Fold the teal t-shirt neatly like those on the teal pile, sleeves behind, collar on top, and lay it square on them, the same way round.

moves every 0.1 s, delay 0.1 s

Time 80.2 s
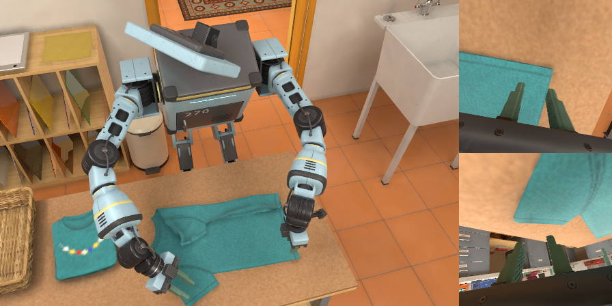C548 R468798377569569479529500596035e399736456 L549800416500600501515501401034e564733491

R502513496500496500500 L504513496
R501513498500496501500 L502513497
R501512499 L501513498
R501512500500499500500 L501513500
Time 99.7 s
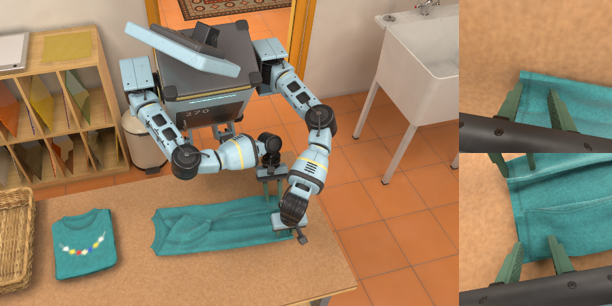C548 R539810468509584446401500485039e462758471 L545811435497598517401500484039e574736495

hold
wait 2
R498503499500500500492 L498503499500500500492
R497503499500500500490 L497503499500500500490
R497503499501500500493 L496503499500501500490
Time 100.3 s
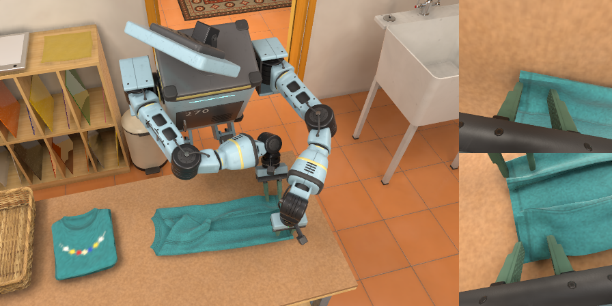C548 R538810468508583446401500485031e462758471 L545811435498599517401500484035e574736495

R496503499501500500490 L497503500500500500490
R496503499 L496503500
R496503499500500500492 L496502500501500501490
R495503499 L495502500
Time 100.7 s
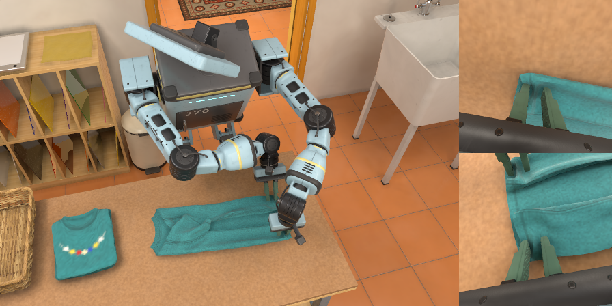C548 R537810468509584446401500485019e460758470 L543811435498599517401501484019e573736494

R496503499501500500496 L496503499500500500497
R496503499 L496503499
R496503499 L496502500500500500504
R496503499500500501503 L496502500
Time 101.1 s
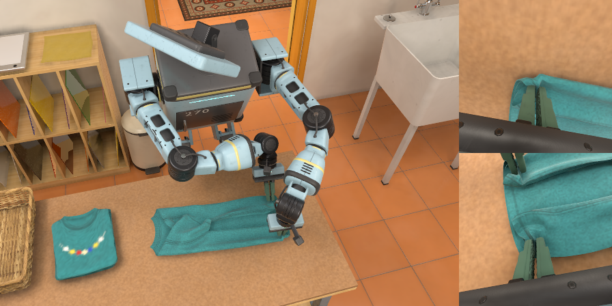C548 R535810468509584446401501485006e459758469 L542811435498599517401500484005e572736494

hold
R498503499501500501497 L498503500500501500497
L499503500
hold
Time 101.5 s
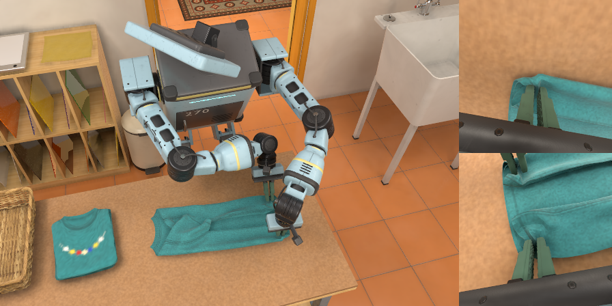C548 R535810467509584446401500484007e459758469 L541811435498599517401501485006e572736494

hold
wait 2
R499502499500501500490 L499502500501500501490
hold
L499503500500500500500
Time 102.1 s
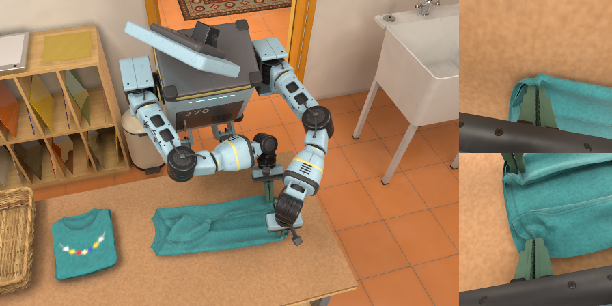C548 R535810467509584446401501485003e458758469 L541811434497598517401500485003e572736494

hold
hold
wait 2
R498498500 L498498500500500500500
R497494500500500499500 L497493499500500499500
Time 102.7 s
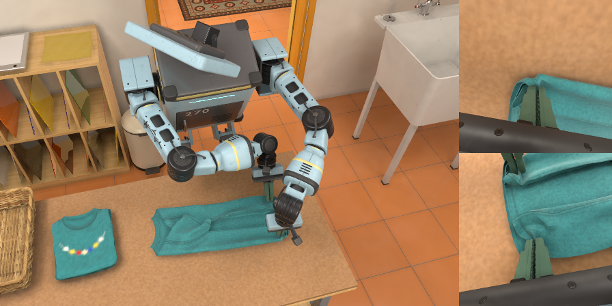C548 R535810467509584446401500485003e458758469 L541811435498599517401500485003e572736494

R496489499 L497489499
R496487500499500499500 L496486498499500498500
R496485501499500498500 L495485498499500498500
R494484500499500498500e493489493 L494483498499500498500
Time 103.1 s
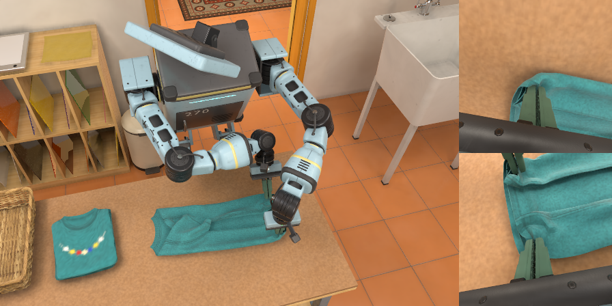C548 R533805467510583445401502485003e457757468 L539806434500599516401503485003e571733493

R493484499499500498500e494482492 L493482498499500498500
R493484500499500498500e494479492 L492482498499500497500
R492483500499500497500e492483493 L492482498498500497500
R491483500499500497500 L492483498498500497500
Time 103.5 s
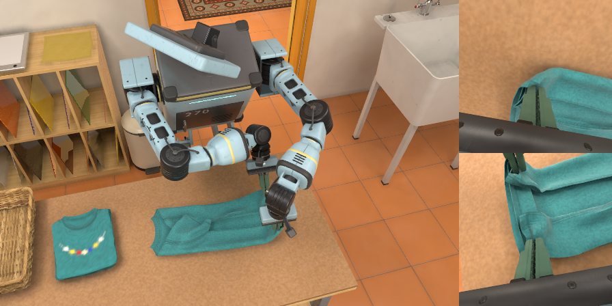C548 R530797467513581444401506485003e454750464 L536798433504599514401506485003e569729493

R490483499499500498500 L491483497498500497500
R489484499499500498500 L489484497499501497500
R490485499499501497500e490486494 L489484497499500497500
R490487499e491479494 L490485498498500498500
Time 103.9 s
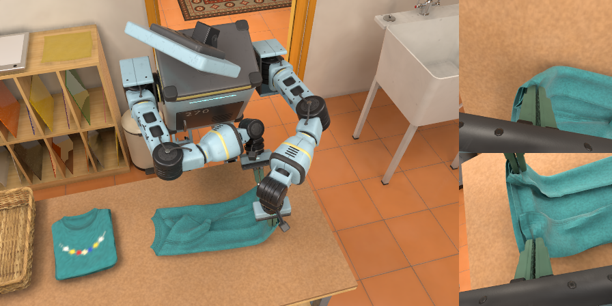C548 R526790467517580442402510485003e450746462 L532790432508599512402510485003e566724492

R490488499499500498500e490484495 L491487498498501498500
R491489500e489492495 L492488498499500498500
R492491499500500498500e490495496 L492490498499500498500
R493493499 L493493499499500498500
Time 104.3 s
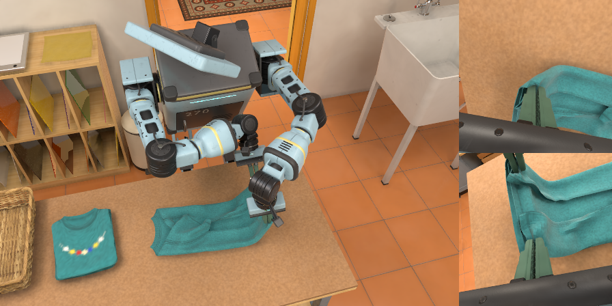C548 R521785467519579441402513485003e445739459 L528785431511599510402513485003e562720492

R496495500500500499500 L496496499
hold
L500500500
hold
hold
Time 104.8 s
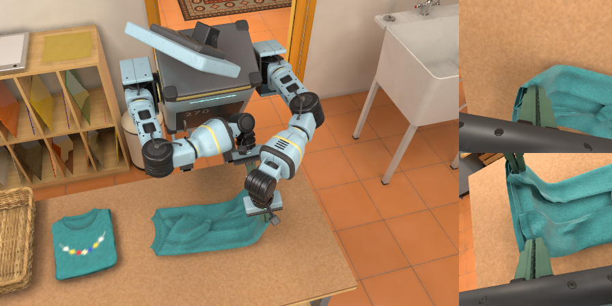C548 R520783466520578441402514485003e443738458 L526783431513599509402514485003e560719491

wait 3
B500499500
B500496500
B499492500
B498487500
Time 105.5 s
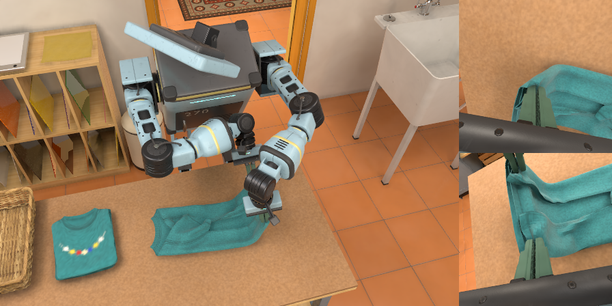C548 R519783466520578441402514485003e443738458 L526783431512599509402514485003e559719491

B498482500
B498478499
B497476499
B497473500
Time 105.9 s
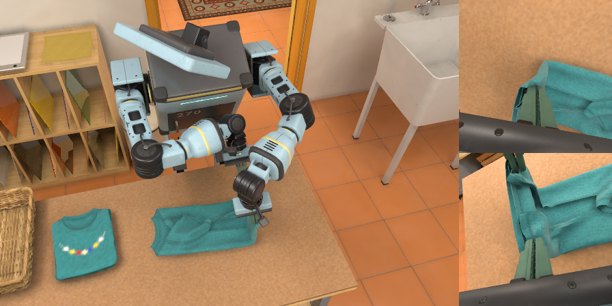C548 R510783465520578441402514485003e435738457 L517783429513599509402514485003e552719490

B497470500
B497467499
B496465499
B496464500
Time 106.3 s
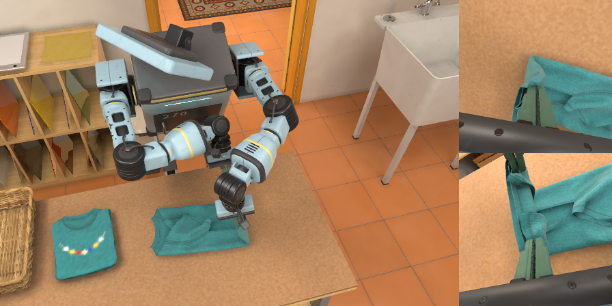C548 R497783462520578441402514485003e422738455 L503783427513599509402514485003e539719488

B496464500
B496463499
B496463499
B496464500
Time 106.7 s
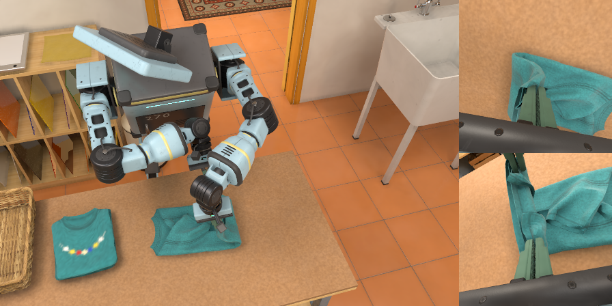C548 R480783460520578441402514485003e405738453 L486783425513599509402514485003e522719485

B496466500
B496468499
B497471499
B497474500
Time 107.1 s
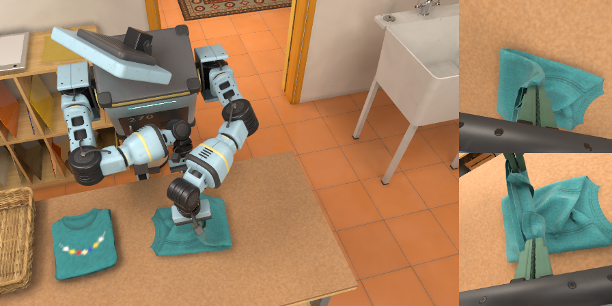C548 R465783458520578441402514486003e390738451 L471783422513599509402514485003e507719483

B498476500
B498480500
B498484500
B499488500
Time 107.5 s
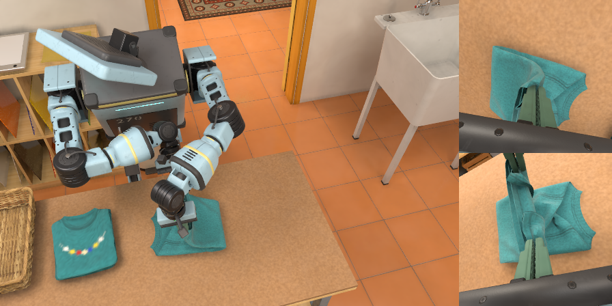C548 R455783456520578441402514486003e379738449 L461783421513599509402514485003e496719481

B499493499
hold
hold
hold
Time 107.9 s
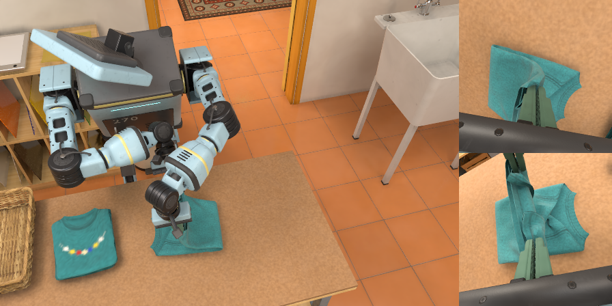C548 R452783456520578441402514486003e375738449 L458783420513599509402514486003e493719481

hold
hold
hold
hold
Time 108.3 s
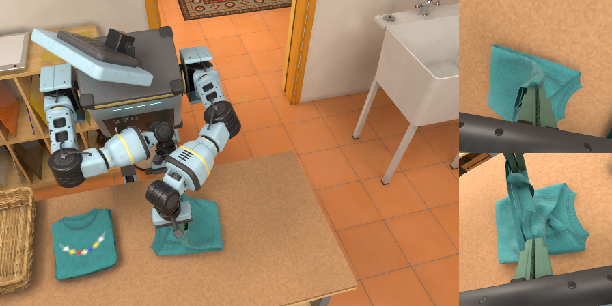C548 R452783456520578441402514486003e376738449 L458783420513599509402514485003e493719481

R499502500501500498500 L499502500500500498500
R497504500502500496500 L497504500500500496500
R495505499502499494500 L495505499501500494500
R495506499502499493500 L495506499501500493500
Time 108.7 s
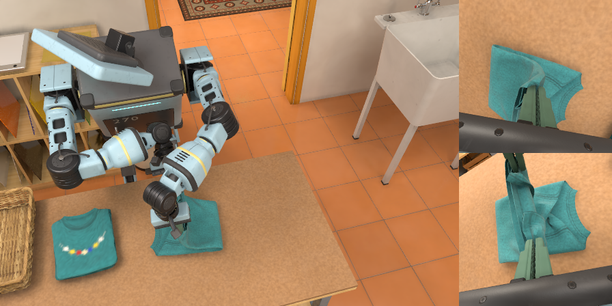C548 R452784456523578442403518486003e374739448 L458784421516598509403518485003e491720480

R495507500503499493500 L495507499500500492500
R495507500503499492500 L495507499500500491500
R495507500503500492500 L494508499501500491500
R494507500503500492500 L494508498501500491500
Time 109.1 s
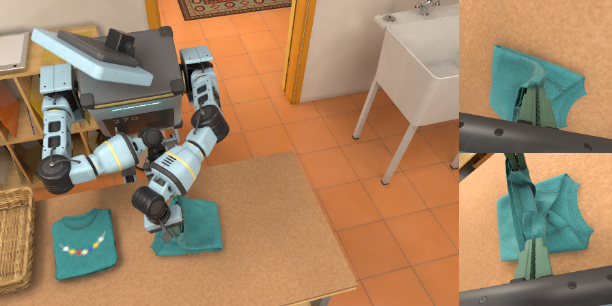C548 R449787456533577446406530485003e366744446 L455787420528595510406530486003e483721478

R495507500503499492500 L495507499501500492500
R495506500503499493500 L495506499500500493500
R496505500502499494500 L496505499500500494500
R497504500502499495500 L497504500500501495500
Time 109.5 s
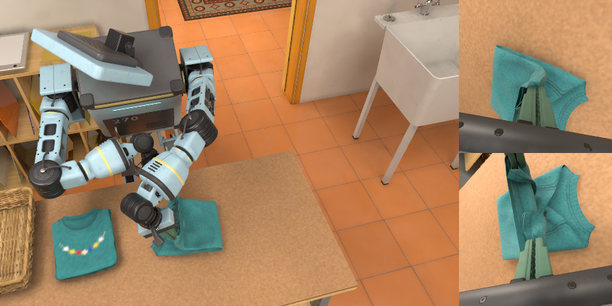C548 R447790455542575449410541486003e358749446 L453790420539591511410541486003e474725477

R498502500 L498502500
L499500500500500499500
hold
hold
hold
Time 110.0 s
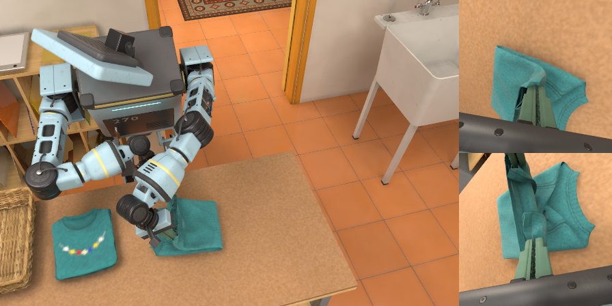C548 R446791455544575450411544486003e354751446 L452791420542590511411544486003e471726477

R501500500 L502500500
R503500500 L503500500 B499498500
R504500500 L504500499 B499496500
R504500500e505497500 L505500500 B499494500
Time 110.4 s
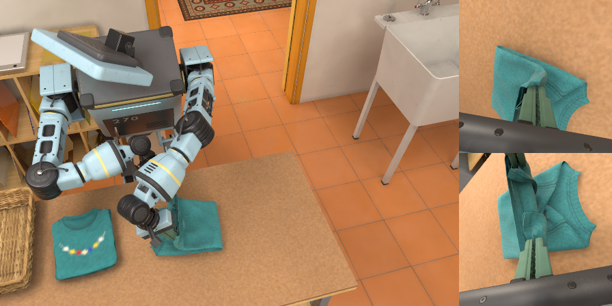C548 R447791455544575451411544486003e354751446 L453791420542590511411544486003e471726477

R506500500 L507500500 B499493500
R509500501 L509500499 B498492500
R510500501 L510500500 B497491500
R510500500 L510500501 B497489500
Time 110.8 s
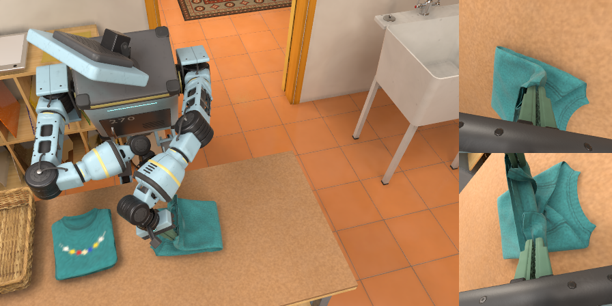C548 R447791455544575451411544486003e354750446 L453791419542590512411544486003e471725477

R512500500 L511500500 B497488500
R513500500 L513500499 B497487500
R514500501 L514500500 B497487500
R514500501 L514500500 B497486500
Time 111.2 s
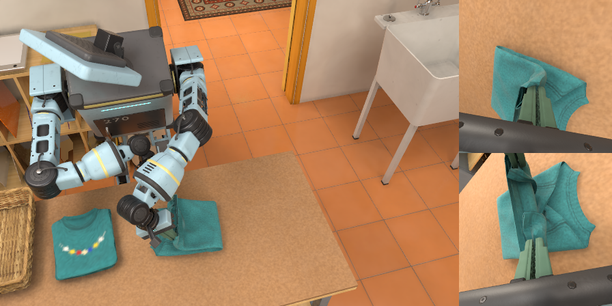C548 R447791455544575451411544486003e354751447 L452791420542590511411544486003e470725477

R515500500e515497503 L515500500 B496485500
R515500500 L516500500 B496485500
R515499501 L516499500 B496485500
R516499501 L516499500 B496484500
